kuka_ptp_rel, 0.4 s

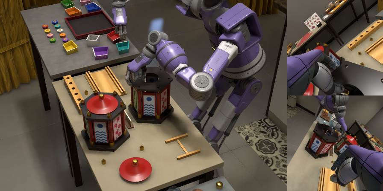R joints 140 76 -111 114 120 -61 -39, 427 -234 222, 0 0 -100, 33 94 0, 9, tips 13 37 124, 21 62 126, 4 59 126, -10 40 66. L joints 88 33 -63 123 41 -103 68, 477 68 158, -3 5 -100, -100 4 3, 43, tips 18 -19 126, 21 -77 126, 3 -76 127, -10 -40 66. Torso joints 446. Base. Camera 1036 1502 1270, -30 -73 -61, -92 39 -2

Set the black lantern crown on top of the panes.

R: GRIP(8.8)
L: PTP_REL {A1 -1.59, A2 0.34, A3 -1.00, A4 -0.20, A5 -1.86, A6 1.49, A7 0.10}
L: GRIP(28.1)
